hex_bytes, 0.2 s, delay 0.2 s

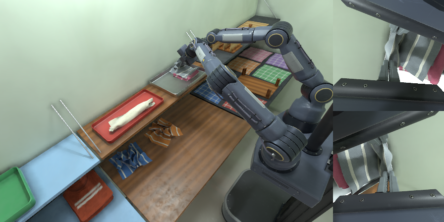R 84 574 1110, -61 67 42, -40 -72 56, 4. L 26 573 1049, -45 67 59, 58 72 -38, 2. Base. Camera 1013, -7 69 73, 100 10 0

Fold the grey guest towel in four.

8218A67C37AB803816FAE81C75A7C58347FD80FFCF800800800
